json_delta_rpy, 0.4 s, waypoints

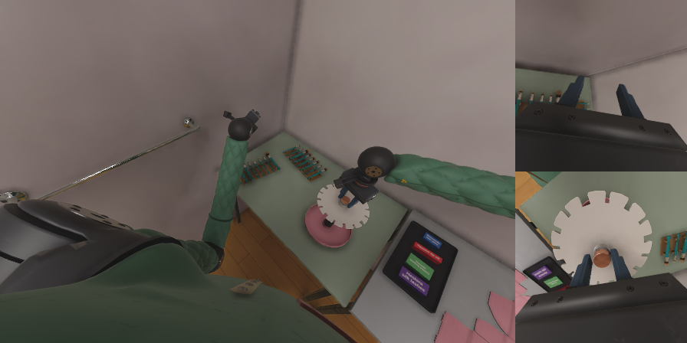R 564 -151 1001, 0 1 -100, 66 75 0, 35. L 776 321 1103, 91 18 -37, 41 -55 73, 60. Base. Camera 133 27 1564, 59 25 -77, 38 -92 0

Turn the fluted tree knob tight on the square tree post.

{"right": {"rotation": {"roll": -0.1, "pitch": -0.3, "yaw": 51.5}}, "left": {"position": {"x": 0.5, "y": 0.1, "z": -0.1}, "rotation": {"roll": -0.2, "pitch": -0.1, "yaw": -0.1}}}
